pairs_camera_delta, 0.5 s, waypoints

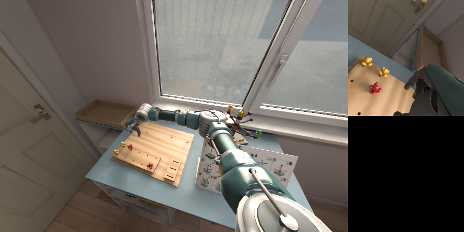R -247 108 731, 0 74 67, -91 -28 32, 30, tips 15 16 125, 15 77 125, 7 44 74, -10 40 66, -22 39 60. Base. Head -30 40. Camera 1616, 0 -76 -64

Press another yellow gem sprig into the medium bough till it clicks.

position x=-105 y=+53 z=+35 rotation rx=+1.0 ry=-0.7 rz=-0.9 thumb thumb_x=+0 thumb_y=+0 thumb_z=+0 index index_x=+0 index_y=+0 index_z=+0 middle middle_x=+0 middle_y=+0 middle_z=+0 ring ring_x=+0 ring_y=+0 ring_z=+0 little little_x=+1 little_y=+0 little_z=-1 | base forward=+0 left=+0 turn_left=+0.0
